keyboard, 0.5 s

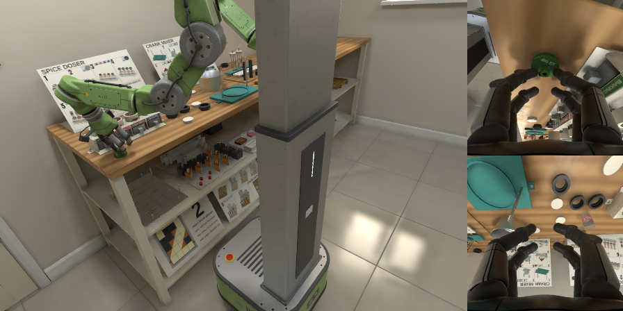R -146 261 1250, -32 90 30, -69 0 -73, 27, tips 18 -21 146, 18 21 147, -18 22 147, -18 -21 147. L -453 452 849, 19 94 29, -85 0 53, 22, tips 19 19 147, 18 -19 146, -18 -18 146, -18 19 146. Base. Camera 1333, -5 53 85, 100 9 0

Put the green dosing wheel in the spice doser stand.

R> x1 L> x4 thumb 0 -2 0 middle 0 4 0 ring 0 -4 0
